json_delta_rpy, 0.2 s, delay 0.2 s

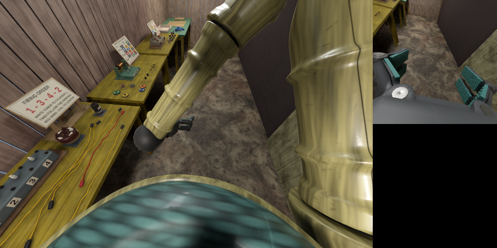R 520 105 1120, 86 -25 -45, -28 -96 0, 112. Base. Camera 127 12 1548, 63 10 -77, 16 -99 0

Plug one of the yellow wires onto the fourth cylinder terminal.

{"base": {"forward": -2.7, "left": -0.2, "turn_left": 6.8}}
